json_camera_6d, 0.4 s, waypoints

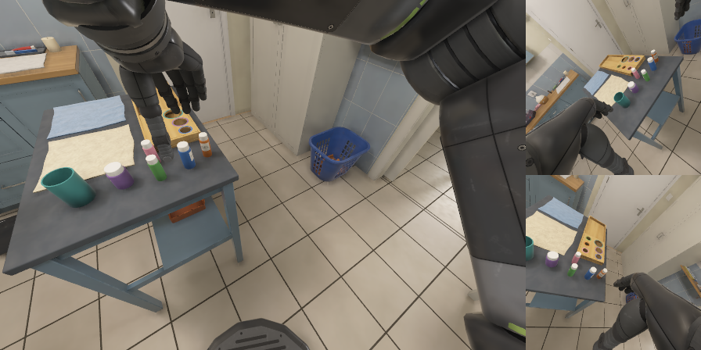R -133 -72 284, -3 67 74, -15 -74 66, 96, tips 15 -12 123, 21 106 124, 4 106 125, -13 107 122, -28 104 102. L -439 61 149, -3 67 74, 15 74 -66, 96, tips 15 12 123, 21 -106 124, 4 -106 125, -13 -107 122, -28 -104 102. Base. Head -9 37. Camera 447, 3 -67 -74
{"right": {"position": [-0.133, -0.072, 0.284], "rotation": [-0.988, 0.093, -0.127, -0.154, -0.735, 0.660], "gripper": 0.096, "thumb": [0.015, -0.012, 0.123], "index": [0.021, 0.106, 0.124], "middle": [0.004, 0.106, 0.125], "ring": [-0.013, 0.107, 0.122], "little": [-0.028, 0.104, 0.102]}, "left": {"position": [-0.439, 0.061, 0.149], "rotation": [0.988, -0.096, 0.121, 0.152, 0.736, -0.659], "gripper": 0.096, "thumb": [0.015, 0.012, 0.123], "index": [0.021, -0.106, 0.124], "middle": [0.004, -0.106, 0.125], "ring": [-0.013, -0.107, 0.122], "little": [-0.028, -0.104, 0.102]}, "base": [0.000, 0.000, 0.000], "head": [-0.156, 0.654]}

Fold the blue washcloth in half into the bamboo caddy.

{"right": {"position": [-0.133, -0.072, 0.284], "rotation": [-0.988, 0.093, -0.127, -0.154, -0.735, 0.660], "gripper": 0.096, "thumb": [0.015, -0.012, 0.123], "index": [0.021, 0.106, 0.124], "middle": [0.004, 0.106, 0.125], "ring": [-0.013, 0.107, 0.122], "little": [-0.028, 0.104, 0.102]}, "left": {"position": [-0.438, 0.061, 0.149], "rotation": [0.988, -0.096, 0.121, 0.152, 0.736, -0.660], "gripper": 0.096, "thumb": [0.015, 0.012, 0.123], "index": [0.021, -0.106, 0.124], "middle": [0.004, -0.106, 0.125], "ring": [-0.013, -0.107, 0.122], "little": [-0.028, -0.104, 0.102]}, "base": [-0.009, 0.100, -0.064], "head": [-0.155, 0.653]}
